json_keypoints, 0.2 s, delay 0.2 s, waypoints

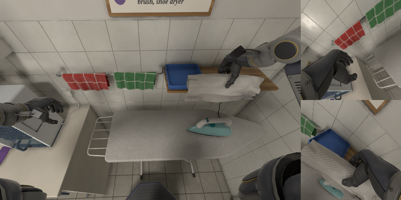R 480 -334 1364, 8 0 -100, 100 -2 8, 47, tips 16 2 124, 21 64 126, 4 63 126, -13 62 122, -28 90 109. L 409 371 1252, 9 0 -100, -100 0 -9, 37, tips 15 -21 124, 21 -73 125, 4 -73 125, -13 -73 122, -28 -74 109. Base. Camera 109 -5 1684, 64 -4 -77, -7 -100 0
{"right": {"points": [471.2, -333.9, 1483.9, 446.9, -333.4, 1361.7, 513.7, -334.7, 1366.8], "thumb": [16.5, 1.6, 124.2], "index": [21.0, 63.7, 126.1], "middle": [4.2, 63.3, 125.9], "ring": [-12.6, 61.9, 122.2], "little": [-28.1, 90.4, 108.9]}, "left": {"points": [398.2, 370.5, 1371.4, 380.4, 370.6, 1249.4, 436.7, 370.8, 1254.3], "thumb": [15.1, -21.0, 124.4], "index": [20.7, -72.7, 125.0], "middle": [3.9, -72.5, 125.3], "ring": [-12.9, -73.1, 122.0], "little": [-28.0, -74.4, 109.4]}, "base": [0.0, 0.0, 0.000]}

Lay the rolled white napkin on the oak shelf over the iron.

{"right": {"points": [497.1, -411.8, 1488.7, 482.7, -412.6, 1366.7, 534.4, -413.4, 1371.7], "thumb": [15.5, 21.5, 124.1], "index": [20.7, 54.4, 123.5], "middle": [4.4, 57.4, 123.7], "ring": [-12.2, 59.1, 121.3], "little": [-27.7, 90.5, 108.9]}, "left": {"points": [399.1, 371.6, 1371.6, 381.1, 370.9, 1249.7, 436.5, 371.1, 1254.2], "thumb": [15.2, -21.0, 124.4], "middle": [4.0, -71.9, 125.2], "little": [-27.9, -74.5, 109.4]}, "base": [0.3, 0.1, 0.000]}
